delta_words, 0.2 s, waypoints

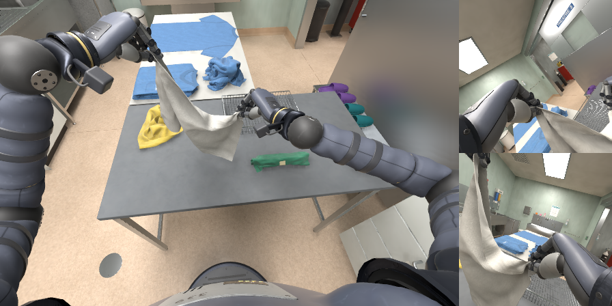R 36 401 447, -52 74 43, -16 -57 80, 0, tips 15 38 125, 22 50 126, 4 49 126, -13 47 122, -27 49 109. L -165 220 424, 32 74 59, -36 67 -65, 0, tips 12 -43 124, 22 -50 125, 3 -51 125, -13 -47 122, -27 -49 110. Base. Head -6 54. Camera 1532, 0 81 58, 100 0 0

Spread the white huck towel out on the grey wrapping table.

R up 1 open 1t504533484i496481491m501490494r500501500l500500500 L right 0 open 1t506469484i496518491m501510495r500499500l500500500 B500500500 E499500
